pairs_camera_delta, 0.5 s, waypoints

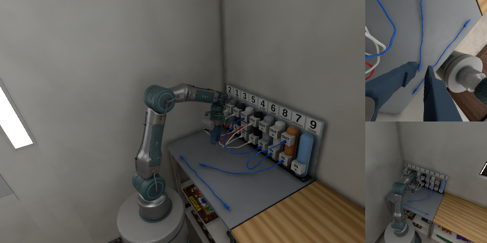R 175 114 1183, -8 96 27, -67 15 -73, 21. Base. Camera 867, -13 -87 -48

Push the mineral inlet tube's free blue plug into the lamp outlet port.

position x=-47 y=+90 z=+81 rotation rx=-1.4 ry=-7.9 rz=-4.4 | base forward=+0 left=+0 turn_left=+0.0
